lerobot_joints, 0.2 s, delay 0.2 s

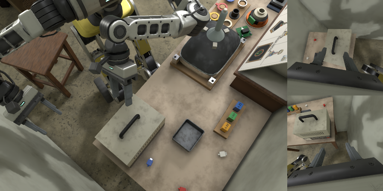R joints -40 62 69 128 -85 83 -10, 340 -401 934, 58 27 -77, 42 -91 0, 66. L joints 87 -9 -65 91 -126 98 9, 422 -170 987, 49 -32 -81, -87 -25 -43, 55. Torso joints 287. Base. Camera 681 -221 1620, -33 16 -93, 55 83 -5
{"right_j1.pos": -40.3, "right_j2.pos": 62.0, "right_j3.pos": 68.9, "right_j4.pos": 127.8, "right_j5.pos": -85.4, "right_j6.pos": 82.7, "right_j7.pos": -9.9, "right_grip.pos": 60, "left_j1.pos": 86.6, "left_j2.pos": -9.0, "left_j3.pos": -64.9, "left_j4.pos": 91.5, "left_j5.pos": -125.8, "left_j6.pos": 97.6, "left_j7.pos": 9.1, "left_grip.pos": 50, "t1.pos": 286.7, "forward.pos": 0.0, "left.pos": 0.0, "turn_left.pos": 0.0}

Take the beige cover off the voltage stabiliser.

{"right_j1.pos": -40.0, "right_j2.pos": 62.9, "right_j3.pos": 68.5, "right_j4.pos": 127.7, "right_j5.pos": -84.9, "right_j6.pos": 82.5, "right_j7.pos": -9.7, "right_grip.pos": 60, "left_j1.pos": 86.2, "left_j2.pos": -9.4, "left_j3.pos": -66.5, "left_j4.pos": 90.4, "left_j5.pos": -127.0, "left_j6.pos": 96.9, "left_j7.pos": 9.2, "left_grip.pos": 50, "t1.pos": 286.7, "forward.pos": 0.0, "left.pos": 0.0, "turn_left.pos": 0.0}
